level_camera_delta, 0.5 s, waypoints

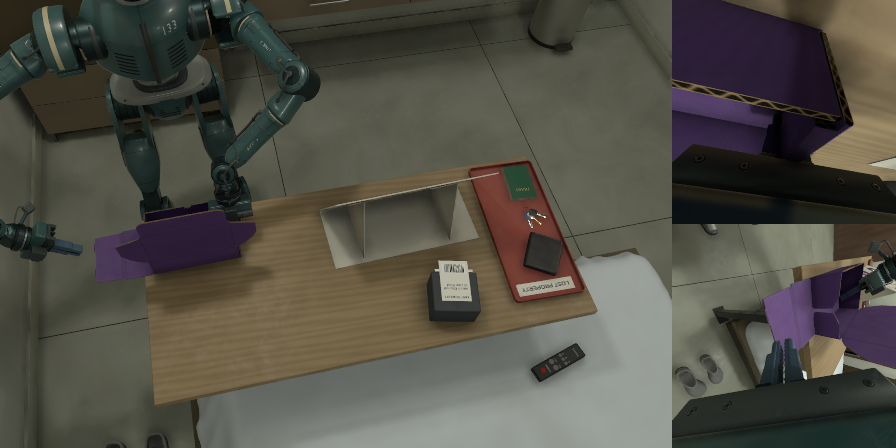R -627 1427 735, 76 64 10, 62 -77 18, 4. L -217 1462 798, 12 87 -48, 97 0 24, 9. Base. Camera 2283, 3 86 50, 100 -4 0

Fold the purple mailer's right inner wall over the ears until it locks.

R518572493502509483496 L501503499498500500491 B500500500
